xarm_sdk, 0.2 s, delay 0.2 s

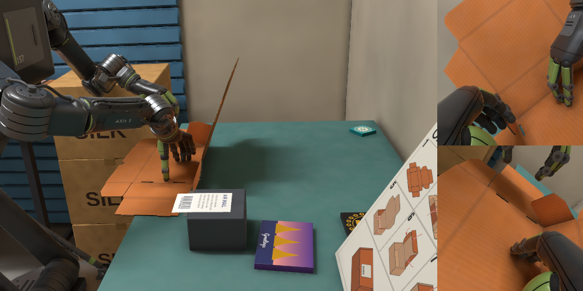R 475 -65 795, 2 3 -100, 12 99 3, 96, tips 16 -10 123, 21 105 124, 4 107 125, -12 107 122, -28 105 102. L 417 100 871, 28 -12 -95, -94 18 -30, 48, tips 15 -15 124, 21 -78 125, 4 -78 125, -12 -79 122, -28 -81 109. Base. Camera 720 -1142 1297, -10 92 -38, 99 9 -5
right.set_servo_cartesian([475.1, -64.9, 795.3, 178.4, 0.7, 173.1])
right.set_gripper_position(850)
right.move_thumb(15.7, -10.4, 122.6)
right.move_index(21.4, 105.1, 124.4)
right.move_middle(4.4, 106.6, 125.1)
right.move_ring(-12.3, 107.3, 121.6)
right.move_little(-28.4, 104.7, 101.9)
left.set_servo_cartesian([417.2, 100.3, 871.5, -162.8, -3.6, -102.0])
left.set_gripper_position(427)
left.move_thumb(14.5, -14.9, 124.2)
left.move_index(21.0, -77.9, 125.1)
left.move_middle(4.0, -78.3, 125.2)
left.move_ring(-12.1, -78.7, 121.8)
left.move_little(-27.8, -80.7, 109.3)
base.move(0.0, 0.0, 0.0)

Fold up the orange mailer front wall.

right.set_servo_cartesian([477.8, -54.4, 793.3, 178.0, 0.6, 173.0])
right.set_gripper_position(848)
right.move_thumb(17.3, -7.6, 123.0)
right.move_index(21.4, 105.6, 124.5)
right.move_middle(4.0, 106.8, 125.2)
right.move_ring(-12.5, 107.4, 121.3)
right.move_little(-28.2, 104.9, 102.2)
left.set_servo_cartesian([417.5, 101.2, 871.2, -162.8, -3.6, -102.0])
left.set_gripper_position(428)
left.move_thumb(14.0, -15.0, 124.5)
left.move_index(20.9, -77.5, 125.0)
left.move_middle(4.0, -78.2, 125.2)
left.move_ring(-12.3, -79.2, 121.9)
left.move_little(-27.8, -80.2, 109.3)
base.move(-3.0, -6.4, 0.0)
